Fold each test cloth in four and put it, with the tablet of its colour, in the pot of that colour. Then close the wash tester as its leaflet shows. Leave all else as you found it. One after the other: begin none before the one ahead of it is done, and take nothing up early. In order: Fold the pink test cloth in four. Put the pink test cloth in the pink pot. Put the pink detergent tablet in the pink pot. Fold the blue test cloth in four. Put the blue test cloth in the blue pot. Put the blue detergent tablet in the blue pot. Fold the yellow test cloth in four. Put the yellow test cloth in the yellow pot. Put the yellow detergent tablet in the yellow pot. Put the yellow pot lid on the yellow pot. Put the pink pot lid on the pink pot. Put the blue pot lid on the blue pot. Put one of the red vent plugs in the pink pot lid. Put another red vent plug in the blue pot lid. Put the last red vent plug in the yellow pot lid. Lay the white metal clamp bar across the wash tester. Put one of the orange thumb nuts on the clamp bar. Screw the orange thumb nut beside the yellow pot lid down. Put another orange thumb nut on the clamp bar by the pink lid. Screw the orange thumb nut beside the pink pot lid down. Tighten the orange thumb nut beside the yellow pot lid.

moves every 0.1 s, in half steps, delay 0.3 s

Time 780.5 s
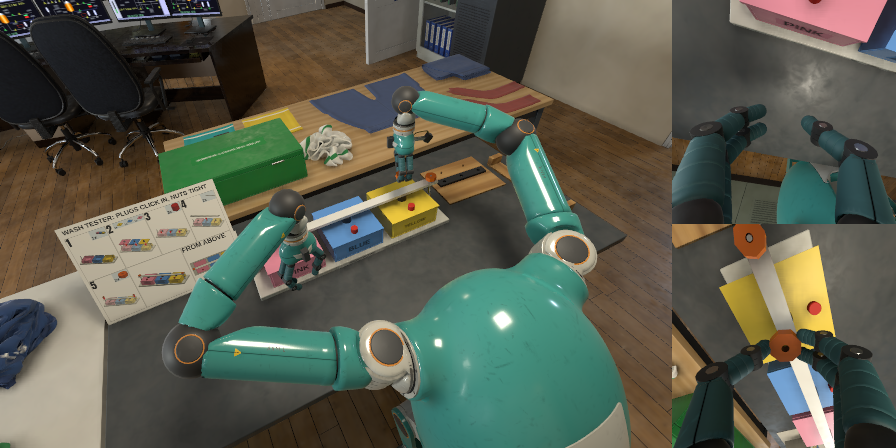C546 R539660457500600500513500401025t500479645i512522646m488521646e608625439 L468669371500600500582500558038t500528646i512473647m488473647e431629309

B500538500
B500539500
B500539499
B500539499
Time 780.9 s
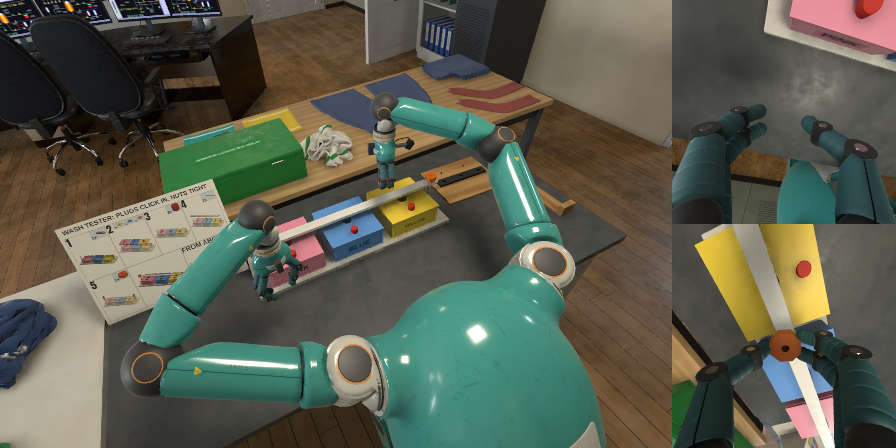C546 R525660450500600500513500401025t500479645i512521646m488520646e593625432 L453669365500600500582500558038t500528646i512473647m488473647e416629303

B500539499
B500538499
B500537500
R502500500 B500536500
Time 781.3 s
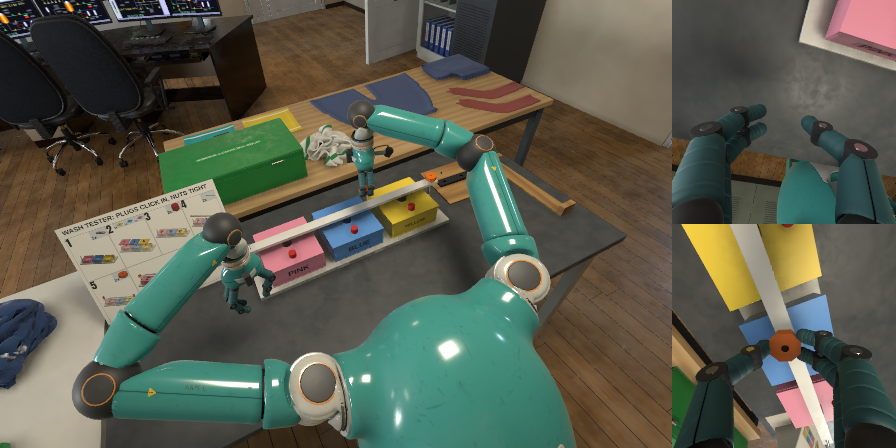C546 R509660443500600500512500401025t500479645i512521646m488520646e578625424 L438669358500600500582500557038t500528646i512473647m488473647e400629296

B500535499
B500534499
B500532500
B500529500
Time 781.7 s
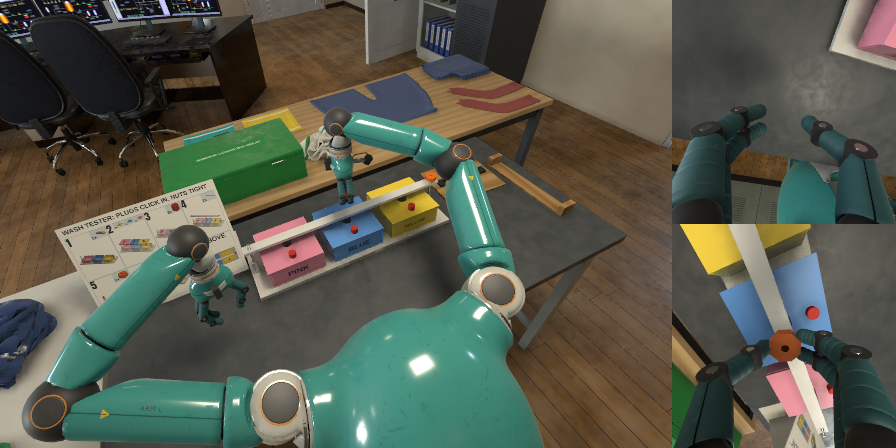C546 R495660436500600500512500401025t500479645i512521646m488520646e564625417 L423669351500600500582500557038t500528646i512473647m488473647e386629289

B500527499
B500525499
B500522500
B500520500
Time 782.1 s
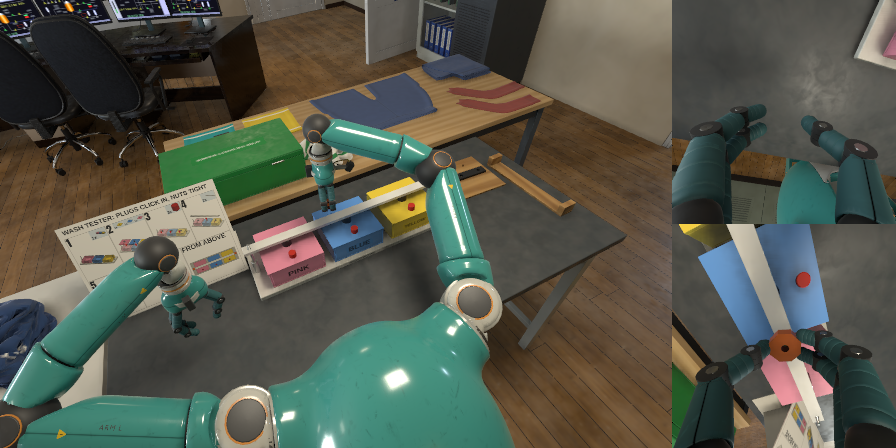C546 R483660430500600500512500401025t500479645i512521646m488520646e552625412 L412669346500600500582500557038t500528646i512473647m488473647e374629284

B500517500
B500513500
B500510500
B500507500
